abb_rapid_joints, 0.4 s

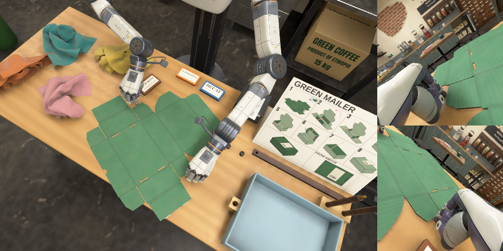R joints 65 27 -83 98 20 -67 75, 626 -28 12, 23 7 -97, 97 10 24, 0, tips 21 44 80, 17 47 124, 6 44 74, -10 40 66, -22 38 60. L joints 54 34 -48 56 59 -25 0, 800 304 11, 42 -13 -90, -89 15 -44, 0, tips 21 -44 80, 17 -47 124, 6 -43 74, -10 -41 66, -22 -39 60. Torso joints 619. Base. Camera 1016 343 884, -41 -13 -90, -45 89 7
T_ROB_R: MoveAbsJ [65.4,27.0,-83.1,97.9,20.4,-66.9,75.3], vmax, fine, tool0;
T_ROB_R: g_MoveTo 0.0;
T_ROB_R: Set_thumb [20.9,43.8,80.4];
T_ROB_R: Set_index [17.3,47.2,124.3];
T_ROB_R: Set_middle [5.9,43.8,74.3];
T_ROB_R: Set_ring [-10.1,40.4,66.3];
T_ROB_R: Set_little [-22.3,38.4,60.1];
T_ROB_L: MoveAbsJ [53.8,34.4,-47.8,56.0,58.6,-25.3,-0.3], vmax, fine, tool0;
T_ROB_L: g_MoveTo 0.0;
T_ROB_L: Set_thumb [21.1,-44.2,80.3];
T_ROB_L: Set_index [17.3,-46.9,124.2];
T_ROB_L: Set_middle [6.3,-43.4,74.2];
T_ROB_L: Set_ring [-9.6,-40.6,65.7];
T_ROB_L: Set_little [-22.3,-38.9,60.2];
Set_torso [618.7];
Set_base [0.0,0.0,0.0];

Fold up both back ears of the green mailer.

T_ROB_R: MoveAbsJ [66.4,28.5,-81.5,97.6,24.9,-59.9,74.6], vmax, fine, tool0;
T_ROB_R: Set_thumb [20.8,43.9,80.5];
T_ROB_R: Set_index [17.5,49.1,125.0];
T_ROB_R: Set_middle [5.9,43.8,74.2];
T_ROB_R: Set_ring [-10.2,39.8,66.8];
T_ROB_R: Set_little [-22.3,38.4,60.0];
T_ROB_L: MoveAbsJ [55.2,35.4,-47.0,55.6,76.8,-29.0,-14.4], vmax, fine, tool0;
T_ROB_L: Set_thumb [21.4,-44.1,79.8];
T_ROB_L: Set_index [16.7,-47.9,124.9];
T_ROB_L: Set_middle [6.1,-43.0,74.6];
T_ROB_L: Set_ring [-9.6,-40.7,65.7];
T_ROB_L: Set_little [-22.3,-38.9,60.1];
Set_base [0.0,-0.2,0.0];
